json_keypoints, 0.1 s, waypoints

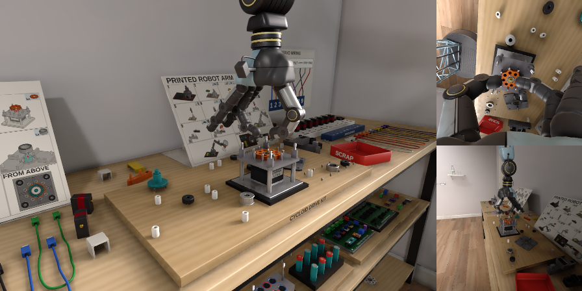R 480 338 149, -4 1 -100, 96 29 -3, 24, tips 0 -26 158, 30 124 157, 0 21 160, -30 125 156. Camera 73 726 293, 80 -53 -29, -55 -83 -1
{"arm": {"points": [484.6, 337.0, 268.9, 459.3, 331.5, 149.7, 501.1, 344.0, 148.2], "thumb": [0.0, -25.7, 157.8], "index": [30.3, 124.4, 157.2], "middle": [0.0, 21.3, 160.1], "ring": [-30.3, 125.4, 156.4]}}

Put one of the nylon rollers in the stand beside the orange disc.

{"arm": {"points": [446.9, 393.3, 252.5, 429.3, 379.5, 133.1, 458.9, 404.6, 132.1], "thumb": [0.0, -22.3, 158.2], "index": [30.3, 124.7, 156.9], "middle": [0.0, 20.1, 160.3], "ring": [-30.3, 124.5, 156.5]}}
